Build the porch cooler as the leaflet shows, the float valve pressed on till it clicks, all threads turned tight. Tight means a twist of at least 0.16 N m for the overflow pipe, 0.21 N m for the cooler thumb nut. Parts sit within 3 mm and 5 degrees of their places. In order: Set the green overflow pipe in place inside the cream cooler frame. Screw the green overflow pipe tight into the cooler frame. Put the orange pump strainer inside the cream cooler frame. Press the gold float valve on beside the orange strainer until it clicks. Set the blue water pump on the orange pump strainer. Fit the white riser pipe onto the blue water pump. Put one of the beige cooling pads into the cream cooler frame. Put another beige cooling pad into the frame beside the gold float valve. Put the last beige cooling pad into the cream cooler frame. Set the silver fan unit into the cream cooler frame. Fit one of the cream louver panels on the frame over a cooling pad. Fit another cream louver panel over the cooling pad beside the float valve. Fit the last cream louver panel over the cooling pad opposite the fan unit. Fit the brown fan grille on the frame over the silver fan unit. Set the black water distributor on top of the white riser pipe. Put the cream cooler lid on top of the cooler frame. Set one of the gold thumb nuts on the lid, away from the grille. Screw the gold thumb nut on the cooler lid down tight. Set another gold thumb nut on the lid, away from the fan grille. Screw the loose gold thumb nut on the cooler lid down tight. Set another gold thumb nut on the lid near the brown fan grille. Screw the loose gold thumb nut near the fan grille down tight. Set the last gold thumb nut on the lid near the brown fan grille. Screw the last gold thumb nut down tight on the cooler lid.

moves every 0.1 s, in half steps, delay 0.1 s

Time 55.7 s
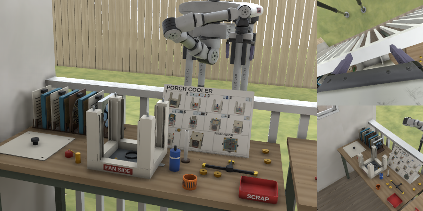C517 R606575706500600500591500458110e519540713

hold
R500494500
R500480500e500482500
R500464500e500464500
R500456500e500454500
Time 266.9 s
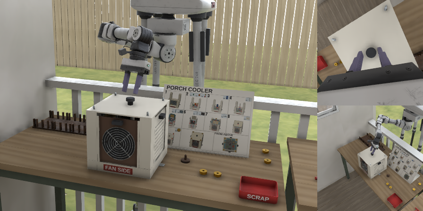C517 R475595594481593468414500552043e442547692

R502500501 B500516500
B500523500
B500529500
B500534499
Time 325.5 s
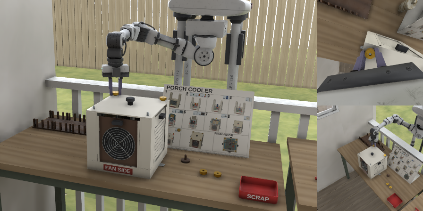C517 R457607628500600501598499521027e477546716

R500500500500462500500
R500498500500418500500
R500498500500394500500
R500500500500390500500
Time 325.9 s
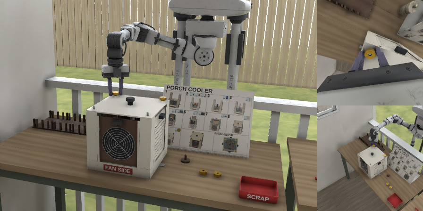C517 R457607628500600501595499532035e477547717

R500500500500390500500
R500500500500390500500
R500500500500388500500
R500500500501388498500e494526499
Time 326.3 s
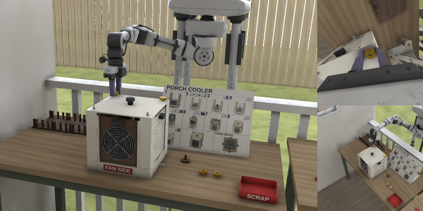C517 R457607628500600501537499593035e476550717

R498500499500390500500
R500500500498390499500
R500500500500390500500
R500500500501388498500
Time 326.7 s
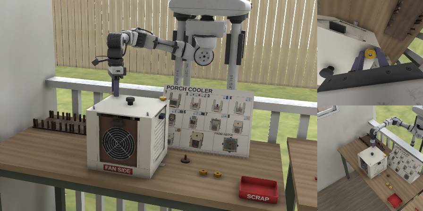C517 R457607628500600501461499592035e475555717

R500500500500388500500
R500500500500390500500
R500500500500390500500
R500500500501390498500
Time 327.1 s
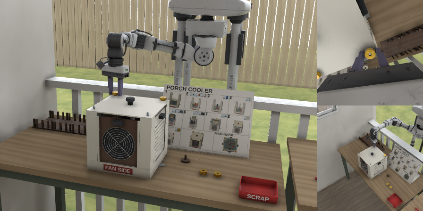C517 R457607628500600501407499538035e474557717

R500500500501390498500
R500500500500388500500
R500500500498388499500
R500500500500390500500
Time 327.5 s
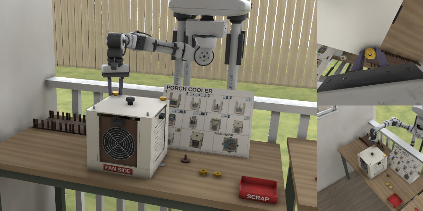C517 R457607628500600502408501462035e474559717

R500500500500390500500
R501500498500388500500
R500500500501388498500
R500500500501390498500
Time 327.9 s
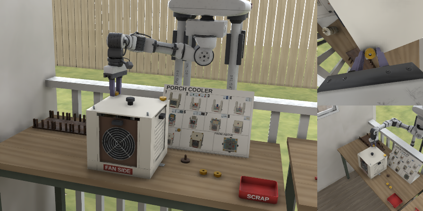C517 R457607628500600501462501408035e474561717

R500500500500390500500
R500500500500394500500
R500500500500414500500
R500500500500438500488
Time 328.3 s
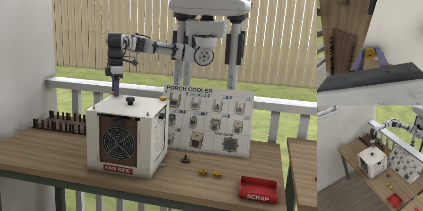C517 R457607628500600501537501407035e473562717

R500500500500464500500
R500500500500482500500
hold
hold
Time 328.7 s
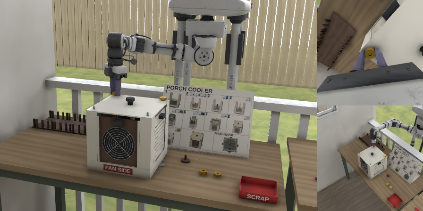C517 R457607628500600501563501422030e473563716

hold
hold
R500500500500544500500
R500500500500588500500
R500500500500610500500
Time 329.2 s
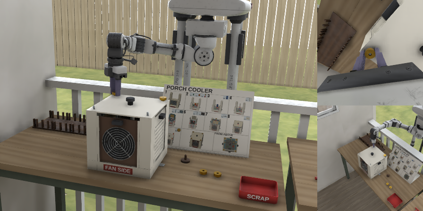C517 R457607628500600501562501422029e473562716

R500500500500612500500
R500500500500612500500e500500500
R500500500500612500500
R500500500500612500500
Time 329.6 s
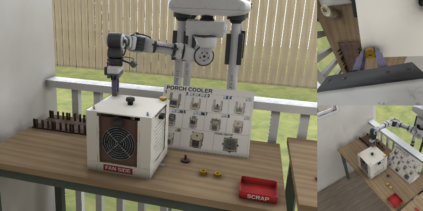C517 R457607628500600501481501402029e474561717

R500500500500614500500
R500502500500614500500
R500502500500612500500
R500502500502612501500
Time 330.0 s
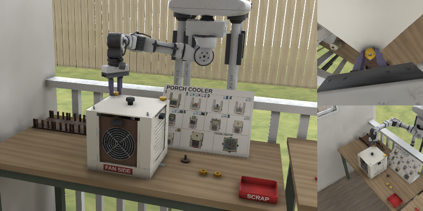C517 R457607628500600501417501445029e474560717

R500502500502612501500
R500502500502614501500
R500502500499614502500
R500502500499612502500
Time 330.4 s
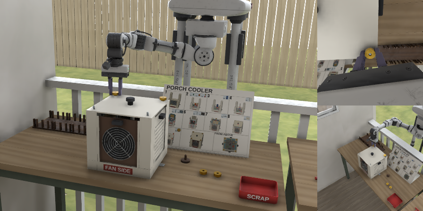C517 R457607628501600501402500520029e474557717

R500502500502612501500
R500502500502612501500
R500502500502612501500
R500502500502612501500e503492499
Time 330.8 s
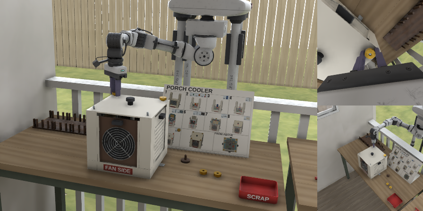C517 R457607628501600501438499578029e475555717

R500502500502614501500
R500502500502614501500
R500502500502612501500
R500502500502612501500
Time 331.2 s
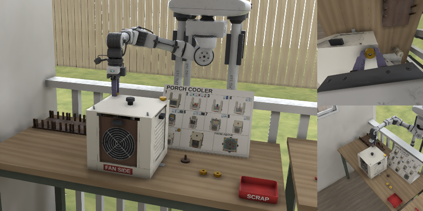C517 R457607628500600501512499599029e475552717

R500502500502606501500
R500502500500570500500
R500500500500528500500
hold
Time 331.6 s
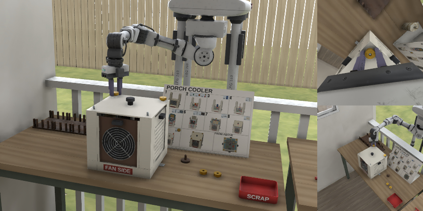C517 R457608628500600501578499562028e476549717

R500500500500500500500
R500500500500506500500
R500500500500530500500
R500500500500552500500
